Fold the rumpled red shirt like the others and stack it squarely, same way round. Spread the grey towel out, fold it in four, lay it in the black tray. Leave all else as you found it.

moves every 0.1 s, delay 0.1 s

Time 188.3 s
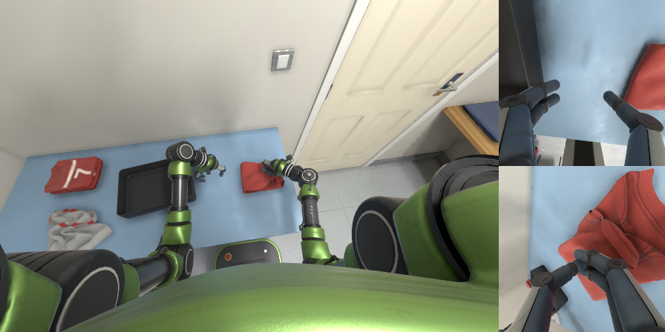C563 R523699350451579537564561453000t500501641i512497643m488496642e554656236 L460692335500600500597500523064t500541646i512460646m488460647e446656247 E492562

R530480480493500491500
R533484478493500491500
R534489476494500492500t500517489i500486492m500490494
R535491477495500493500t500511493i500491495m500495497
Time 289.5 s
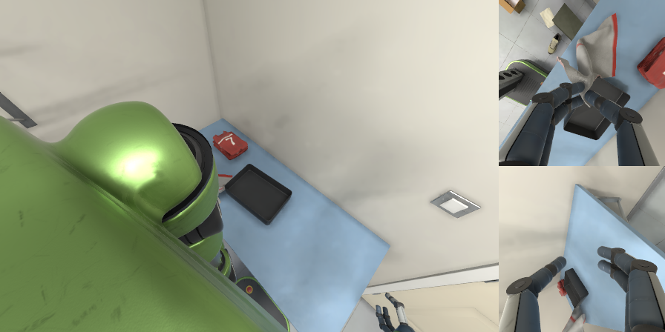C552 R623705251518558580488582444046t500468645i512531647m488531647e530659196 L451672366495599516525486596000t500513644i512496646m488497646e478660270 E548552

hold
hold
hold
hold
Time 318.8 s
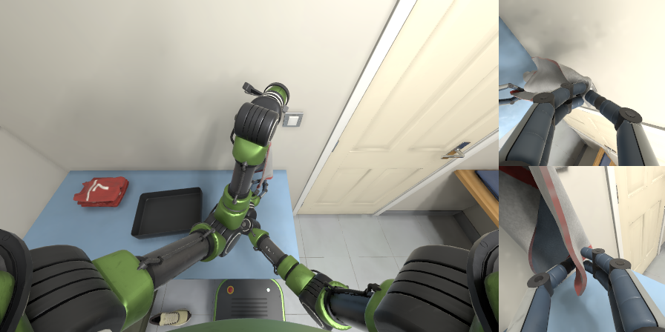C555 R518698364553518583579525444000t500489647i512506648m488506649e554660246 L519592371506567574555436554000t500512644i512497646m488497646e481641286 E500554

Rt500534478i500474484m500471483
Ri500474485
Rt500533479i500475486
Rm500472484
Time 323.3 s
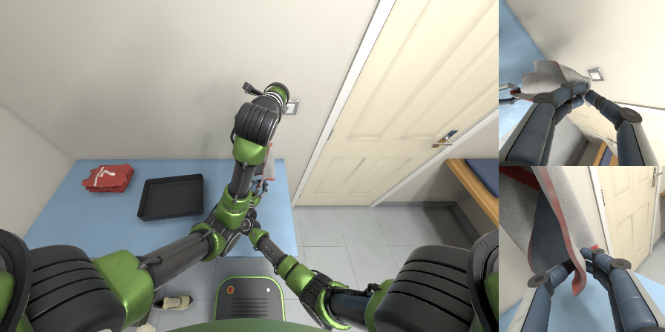C555 R518698364553517583579525444000t500491646i512505647m488506648e554660246 L519592371506567574555436554000t500512644i512497646m488497646e481641287 E500554

hold
hold
hold
hold
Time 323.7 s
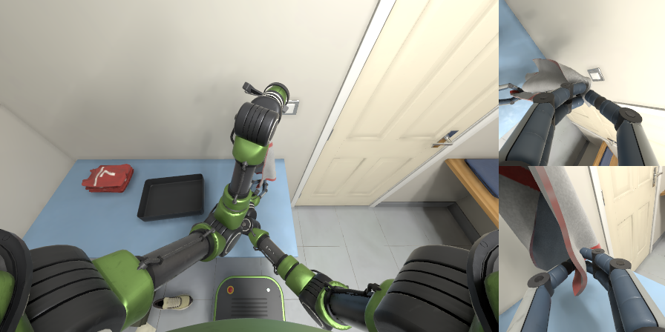C555 R518698364553518583579525444000t500491646i512505647m488506648e554660246 L519592371506567574555436554000t500512644i512497646m488497646e481641286 E500554

hold
hold
hold
hold
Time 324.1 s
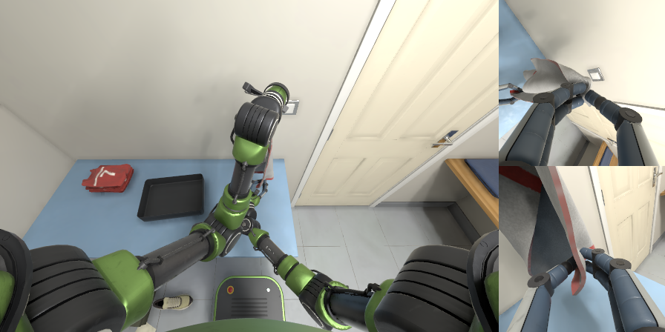C555 R518698364553517583579525444000t500491646i512505647m488506648e554660246 L519592371506567574555436554000t500512644i512497646m488497646e481641286 E500554

hold
hold
hold
hold
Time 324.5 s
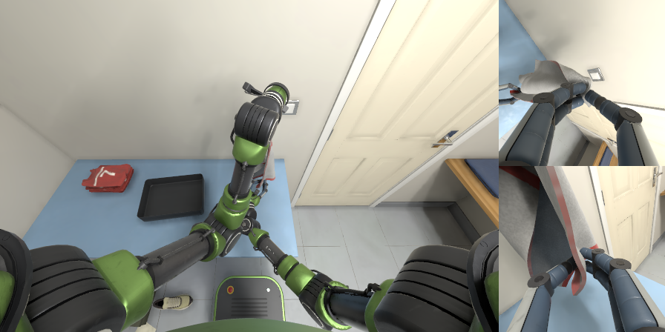C555 R518698364553518583579525444000t500491646i512505647m488506648e554660246 L519592371506567574555436554000t500512644i512497646m488497646e481641286 E500554

hold
hold
hold
hold
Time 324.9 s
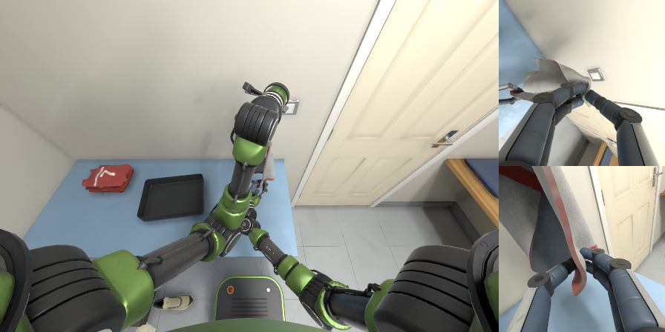C555 R518698364553518583579525444000t500491646i512505647m488506648e554660246 L519592371506567574555436554000t500512644i512497646m488497646e481641286 E500554

hold
hold
hold
hold
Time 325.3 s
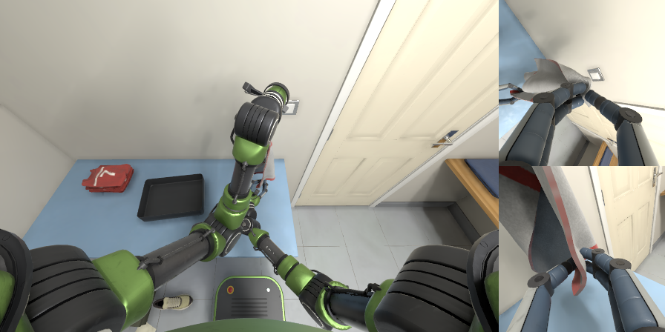C555 R518698364553518583579525444000t500491646i512505647m488506648e554660246 L519592371506567574555436554000t500512644i512497646m488497646e481641286 E500554

hold
hold
hold
hold
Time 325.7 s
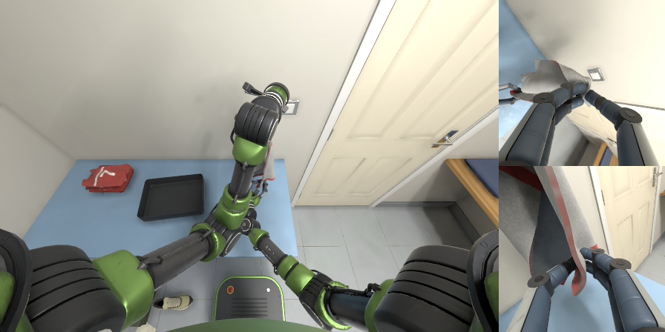C555 R518698364553518583579525444000t500491646i512505647m488506648e554660246 L519592371506567574555436554000t500512644i512497646m488497646e481641286 E500554

hold
hold
hold
hold
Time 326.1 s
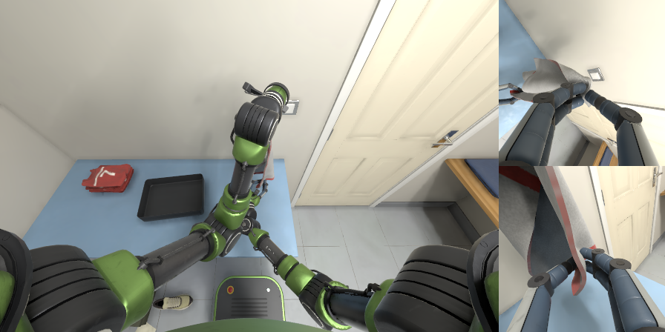C555 R518698364553518583579525444000t500491646i512505647m488506648e554660246 L519592371506567574555436554000t500512644i512497646m488497645e481641286 E500554

hold
hold
hold
hold
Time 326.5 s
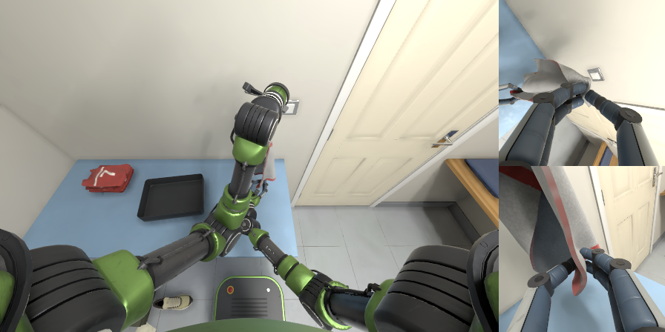C555 R518698364553518583579525444000t500491646i512505647m488506648e554660246 L519592371506567574555436554000t500512644i512497646m488497645e481641286 E500554

hold
hold
hold
hold
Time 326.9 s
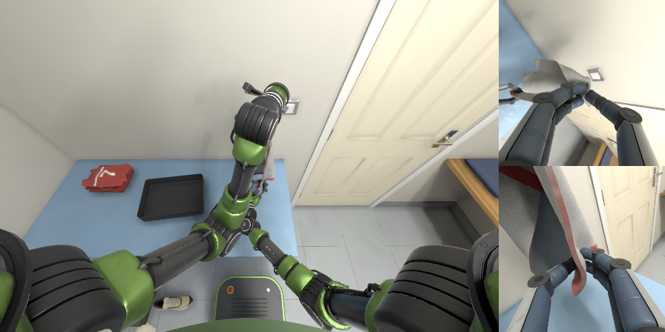C555 R518698364553518583579525444000t500491646i512505647m488506648e554660246 L519592371506567574555436554000t500512644i512497646m488497645e481641286 E500554

hold
hold
hold
hold
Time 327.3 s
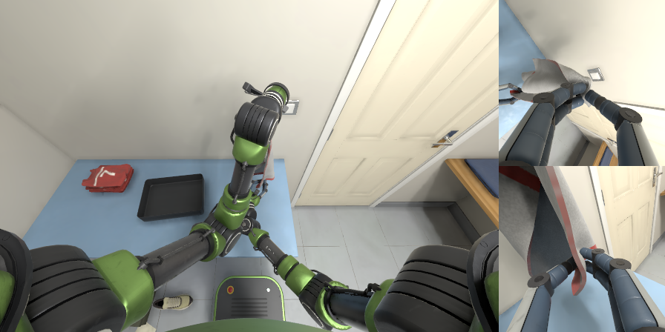C555 R518698364553518583579525444000t500491646i512505647m488506648e554660246 L519592371506567574555436554000t500512644i512497646m488497645e481641286 E500554

hold
hold
hold
hold
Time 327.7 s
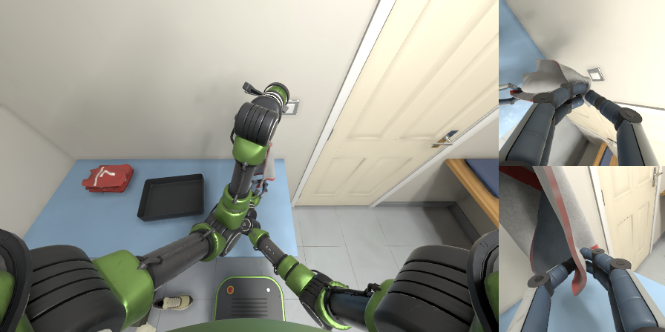C555 R518698364553518583579525444000t500491646i512505647m488506648e554660246 L519592371506567574555436554000t500512644i512497646m488497645e481641286 E500554

hold
hold
hold
R498498502500499500500 L497501499
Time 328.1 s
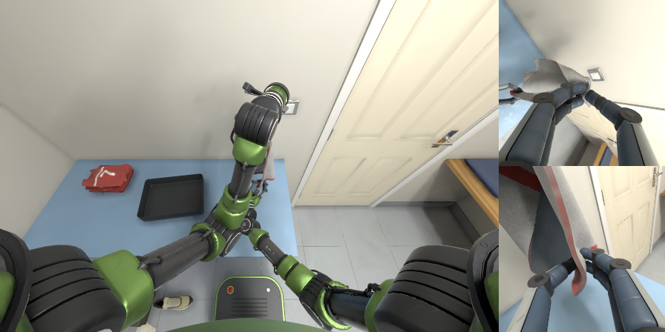C555 R518698364553518583579525444000t500491646i512505647m488506648e554660246 L519592371506567574555436554000t500512644i512497646m488497645e481641286 E500554

R496497505499498501500 L495503499499501500500
R493495510499496502500 L492507500
R491494514498494502500 L489510501498502500500
R489492519498492503500 L486514502498503499500
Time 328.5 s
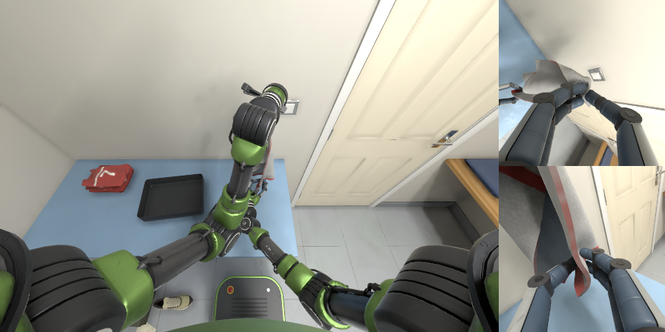C555 R517697366551519584580526446000t500491646i512505647m488506648e553660247 L518593372507568573555436554000t500512644i512497646m488497645e479642286 E500554

R487490523497491503500 L483517503497504499500
R485488528497489504500 L480521504496505499500
R483486532496487504500 L476525505495505499500
R484485534495485504500 L473528506495506499500
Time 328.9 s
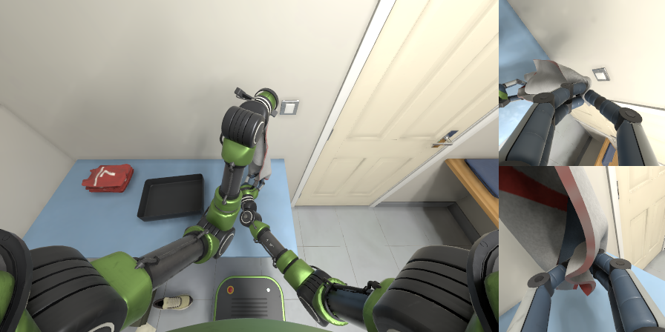C555 R513695373543523588584527452000t500491646i512505647m488506648e552659249 L514598373510570571557437554000t500512644i512497646m488497645e475644285 E500554

R485484535494485503500 L471530506495506499500
R487483534493484503500 L471530506495506499500
R489482533494484503500 L471531506494506499500
R492481530493484502500 L471531506494507499500
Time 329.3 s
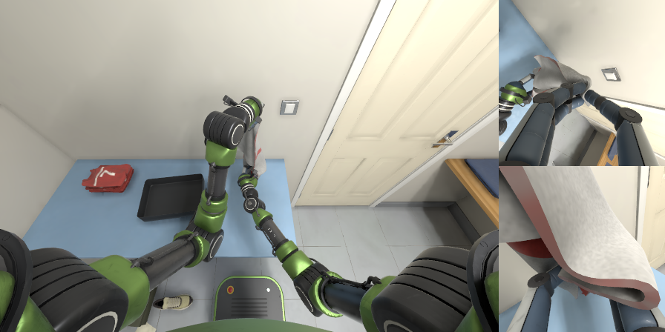C555 R507690385525531592590527466000t500491646i512505647m488506648e550658255 L504609375516574566560440553000t500512644i512497646m488497646e464649282 E500554

R495482527493485501500 L471532507494507499500
R499482524492485500500 L471532507494507499500
R503483521491486499500 L470532507494506499500
R506484519491486499500 L470532506494506499500
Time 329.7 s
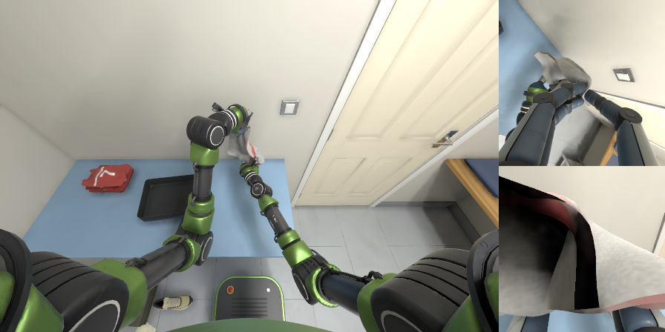C555 R505685395509538592594526480000t500491646i512505647m488506648e550657261 L495620378521578559563443553000t500512644i512497646m488497646e457651280 E500554

R510484517491487498500 L470532506494506499500
R513485514491487498500 L471531506494507499500
R517486511490488497500 L471532507494507500500
R520486508489488496500 L471531507495507500500
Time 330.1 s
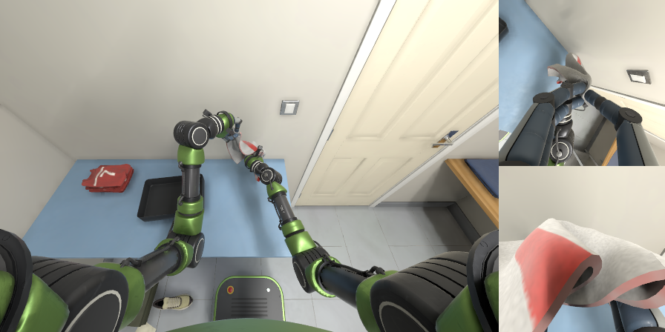C555 R508680400497547588597523492000t500491646i512505647m488506648e551656267 L485630380526581552566446552000t500512644i512497646m488497646e451652278 E500554

R524487506489489495500 L471531507495506499500
R527488503488489495500 L471531507495506499500
R531489500488490494500 L471532507494506499500
R534490496487491494500 L471532507494507499500
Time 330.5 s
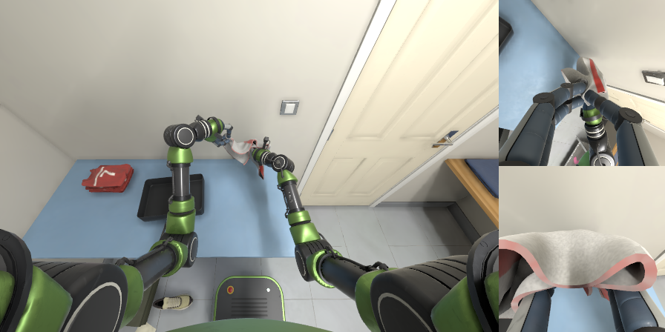C555 R515677402489558581598517501000t500491646i512505647m488506648e554654273 L476641382530584545569448550000t500512644i512497646m488497646e447652277 E500554

R538490494487491493500 L471531507494506499500
R540490491486492493500 L472530506495506499500
R541490489486493493500 L473529506495506500500
R541491487486494493500 L474528505495506500500
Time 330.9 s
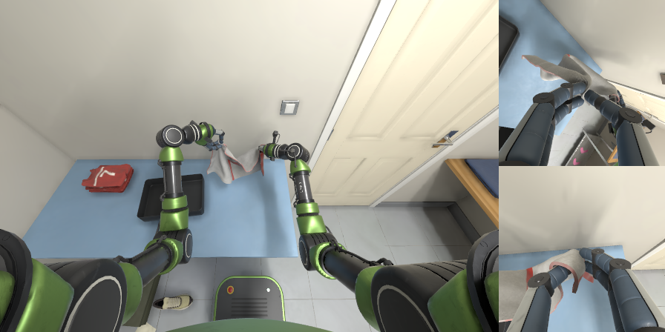C555 R526674401486568572599512508000t500491646i512505647m488505648e556653277 L468650384534586538572450549000t500512644i512497646m488497646e444652279 E500554

R541490486487495493500 L476526505495506500500
R541491484487496493500 L477524505495505499500
R540491483488496493500 L479523505496505499500
R537492483489497494500 L481521504496504499500
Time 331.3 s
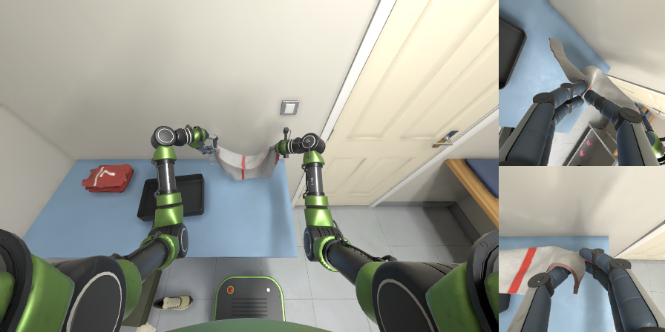C555 R541672396488580559599505514000t500492646i512505647m488506648e561650282 L459660387537588530575453547000t500512644i512497646m488497646e439650282 E500554

R533492484490497494500 L483518504497504500500
R528493486491498495500 L486515503497503500500
R523494488493499496500 L489512502
R517496490494499497500 L492508501499502500500
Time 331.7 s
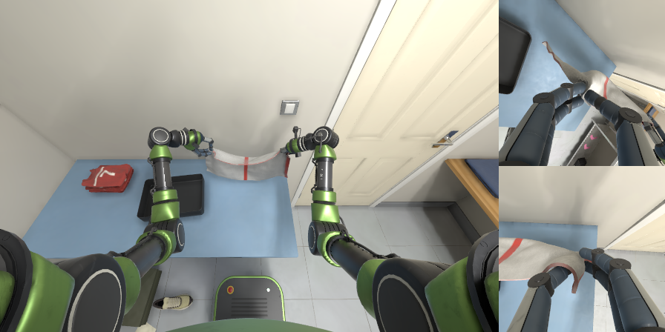C555 R550670391491586550599501516000t500492646i512505647m488506648e563649284 L454666388539589525576454545000t500512644i512497646m488497646e437648284 E500554

R512496492 L494506500499501500500
R508497495
R504498497499500499500 L498501499
hold
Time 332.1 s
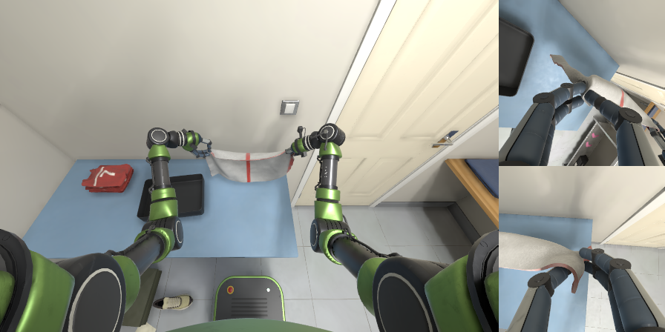C555 R555669389493589546599499517000t500492646i512505647m488506648e565648285 L452669389539589523577454545000t500512644i512497646m488497646e436647286 E500554

hold
hold
hold
hold
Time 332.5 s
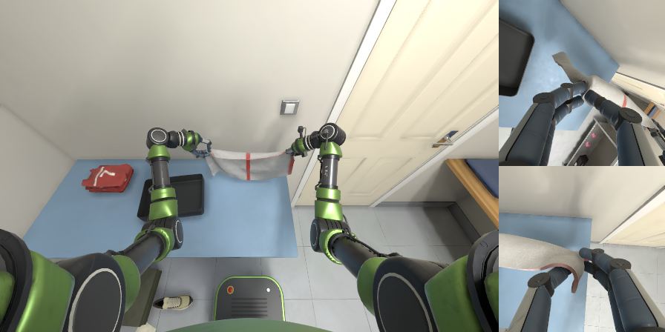C555 R555669389494589545599498517000t500492646i512505647m488506648e565648285 L451669389539589523577455545000t500512644i512497646m488497646e436647286 E500554

hold
hold
hold
hold
